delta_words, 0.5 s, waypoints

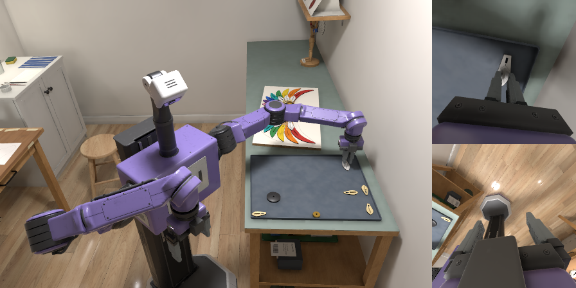R -114 741 567, 0 100 0, -70 0 -72, 94. L 534 1003 1190, 0 100 0, 100 0 -9, 16. Base. Camera 1893, -4 59 81, 100 6 0

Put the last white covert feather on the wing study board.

R near 1 L down 20 B500500500
